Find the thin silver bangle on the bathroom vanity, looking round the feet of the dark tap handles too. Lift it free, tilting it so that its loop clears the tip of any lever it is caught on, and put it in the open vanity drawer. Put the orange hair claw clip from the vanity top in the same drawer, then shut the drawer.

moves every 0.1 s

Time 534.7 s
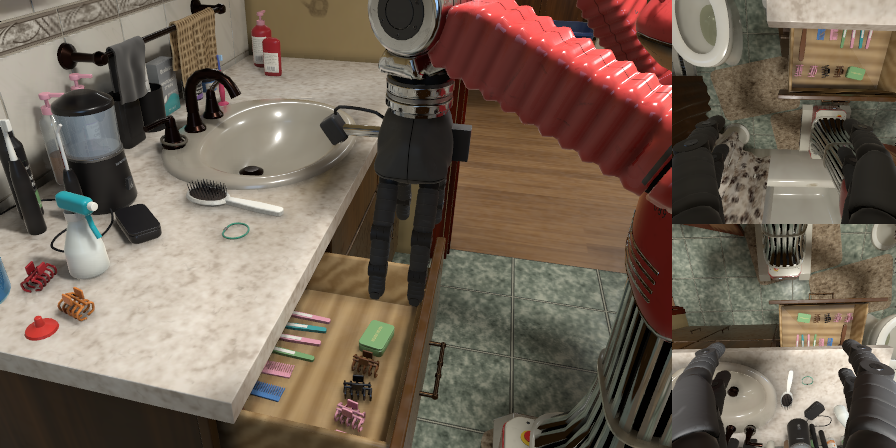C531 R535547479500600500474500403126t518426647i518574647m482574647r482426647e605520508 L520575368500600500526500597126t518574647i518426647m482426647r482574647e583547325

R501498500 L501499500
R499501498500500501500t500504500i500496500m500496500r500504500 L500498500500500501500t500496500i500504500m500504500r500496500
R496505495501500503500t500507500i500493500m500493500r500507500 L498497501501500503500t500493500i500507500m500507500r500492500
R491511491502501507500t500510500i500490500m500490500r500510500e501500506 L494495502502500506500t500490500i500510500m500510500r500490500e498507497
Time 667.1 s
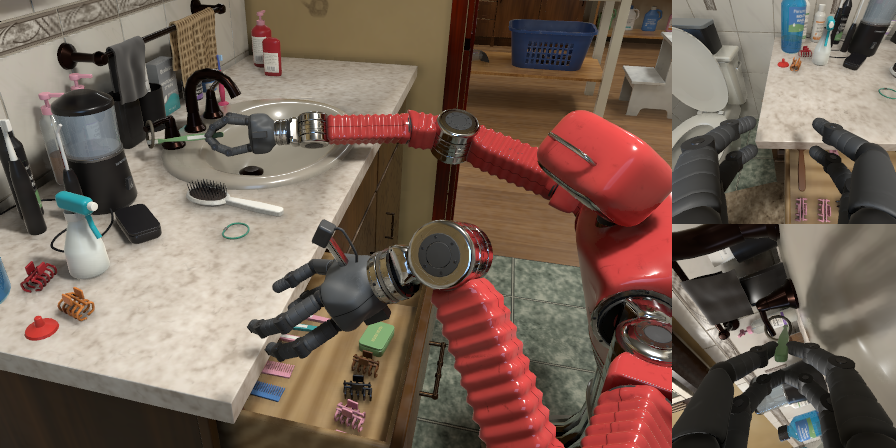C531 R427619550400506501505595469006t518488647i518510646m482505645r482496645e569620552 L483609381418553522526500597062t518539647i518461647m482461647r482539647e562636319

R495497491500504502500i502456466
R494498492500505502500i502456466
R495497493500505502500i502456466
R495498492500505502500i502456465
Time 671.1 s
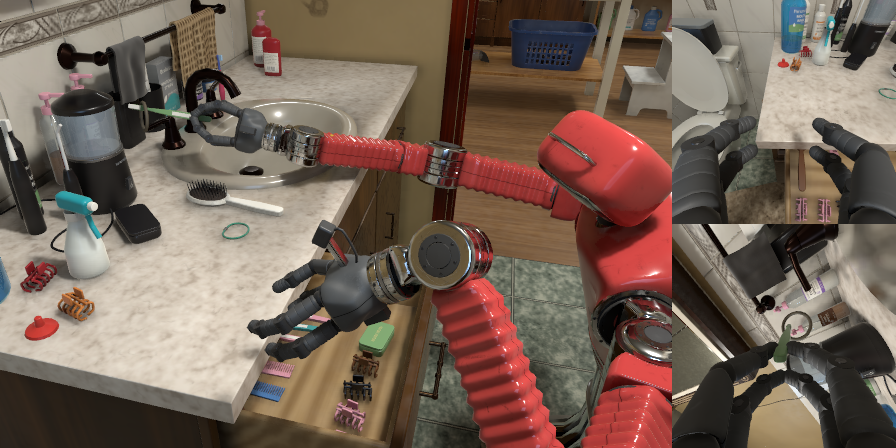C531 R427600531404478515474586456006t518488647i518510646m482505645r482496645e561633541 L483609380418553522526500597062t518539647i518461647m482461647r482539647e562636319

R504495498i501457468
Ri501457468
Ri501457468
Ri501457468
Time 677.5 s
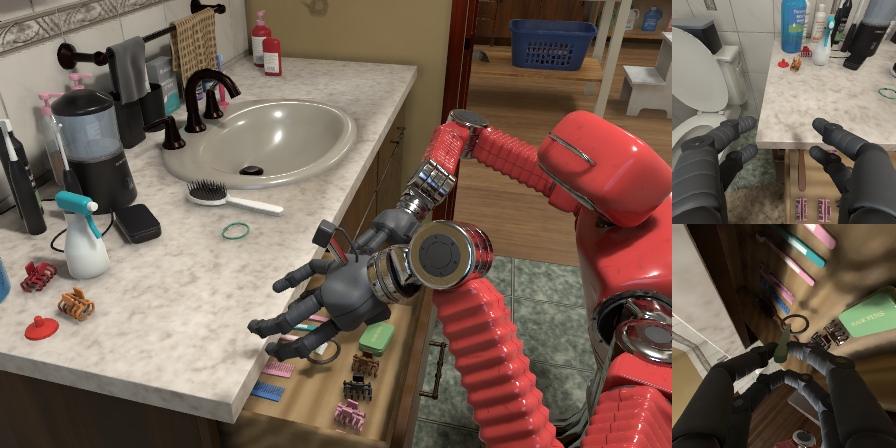C531 R513649452443553437566575504006t518488647i518510646m482505645r482496645e577624565 L483609380418553522526500597062t518539647i518461647m482461647r482539647e562636319

R500500500
R500503500
R499506500
R499508500
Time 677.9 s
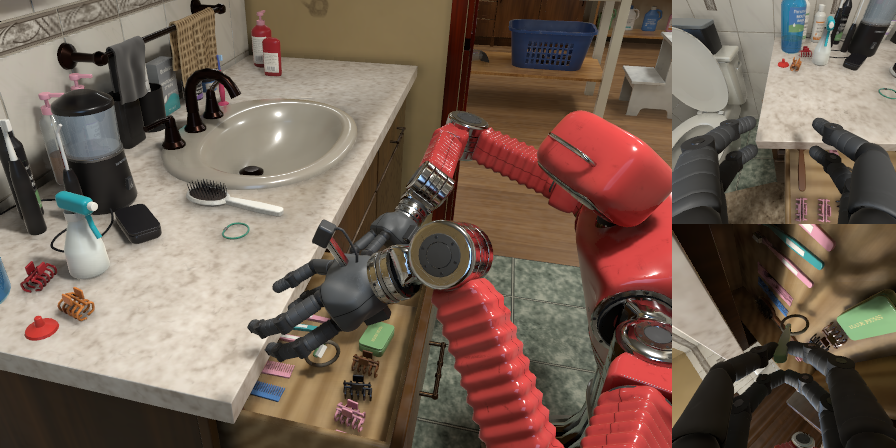C531 R512652453443553437566575504006t518488647i518510646m482505645r482496645e577625566 L483609380418553522526500597062t518539647i518461647m482461647r482539647e562636319

R498508500
R499508499
R498506497
R498505495
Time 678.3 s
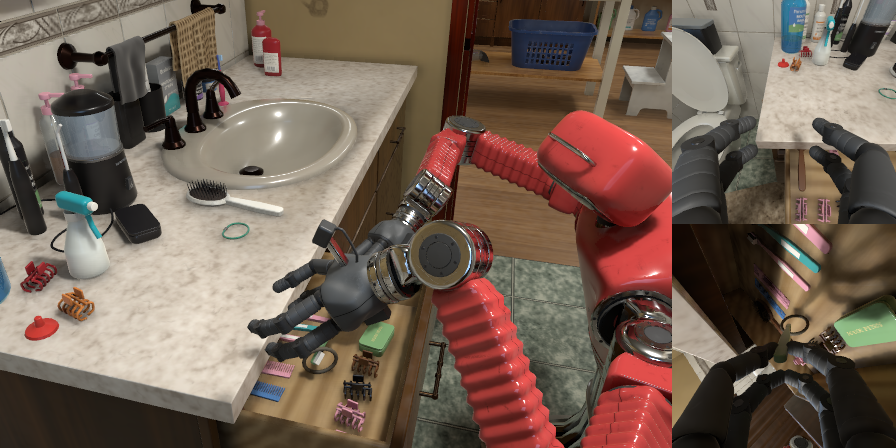C531 R511656452443553437565576504006t518488647i518510646m482505645r482496645e576628565 L483609380418553522526500597062t518539647i518461647m482461647r482539647e562636319

R498504494501500500500
R499504493
R499504493
R499505495
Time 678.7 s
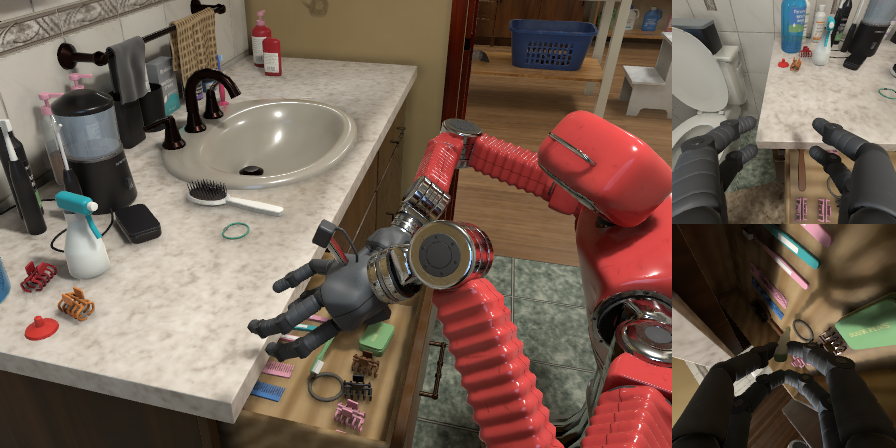C531 R510658449443553437566575505006t518488646i518510646m482505645r482496645e573629563 L483609380418553522526500597062t518539647i518461647m482461647r482539647e562636319

R499505495
R499505495
R500504496500499501500t501533478i500458471
R501503498501498503500
